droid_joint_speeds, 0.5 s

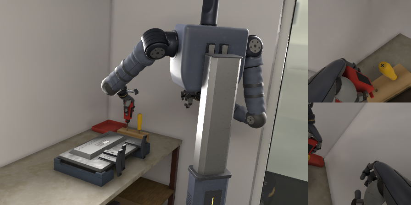R joints -17 9 -21 120 -21 -32 25, 470 -101 291, 56 10 -82, 81 14 57, 16, tips 17 25 107, 17 69 108, 6 43 74, -10 40 66, -22 39 59. L joints 38 29 -46 64 62 -46 -29, 623 193 187, 2 1 -100, -74 67 -1, 36, tips 15 -22 124, 21 -73 125, 4 -73 125, -12 -69 121, -28 -69 109. Torso joints 928. Base. Camera -1246 639 794, 92 -30 -27, -29 -95 7

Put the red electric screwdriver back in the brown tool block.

[0.00, 0.00, 0.00, 0.00, 0.00, 0.00, 0.00, 0.84, 0.000, 0.000, 0.000, 0.000, 0.000, 0.000, 0.000, 0.000, 0.000, 0.000, 0.000, 0.000, 0.000, 0.000, 0.000, -0.02, -0.07, 0.00, -0.17, 0.05, 0.09, -0.14, 0.78, 0.000, 0.000, 0.000, 0.000, 0.000, 0.000, 0.000, 0.000, 0.000, 0.000, 0.000, 0.000, 0.000, 0.000, 0.000, 0.000, 0.000, 0.000, 0.000]
